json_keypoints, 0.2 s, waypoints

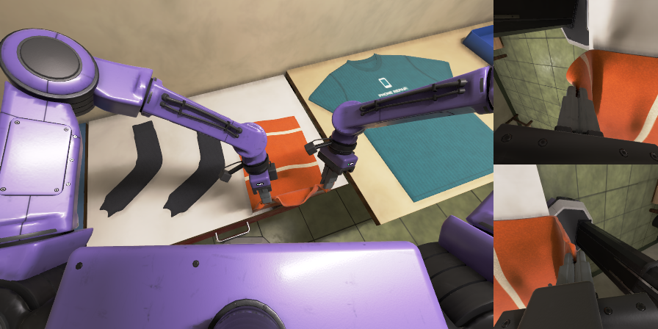R 327 -251 884, -46 5 -89, -84 -34 42, 5. L 285 -62 883, -40 -24 -88, 91 2 -42, 4. Base. Camera 112 -1 1461, 44 -1 -90, -2 -100 0
{"right": {"points": [382.8, -257.7, 990.2, 338.0, -247.2, 878.6, 316.9, -255.7, 889.1]}, "left": {"points": [333.7, -33.1, 989.3, 296.0, -61.8, 878.4, 274.5, -62.4, 888.4]}, "base": [0.0, 0.0, 0.000]}

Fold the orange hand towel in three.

{"right": {"points": [429.8, -256.4, 987.2, 379.8, -240.7, 878.5, 359.0, -244.7, 890.2]}, "left": {"points": [377.6, -14.9, 985.6, 335.5, -50.1, 878.4, 318.5, -53.9, 888.2]}, "base": [0.1, 0.0, 0.000]}
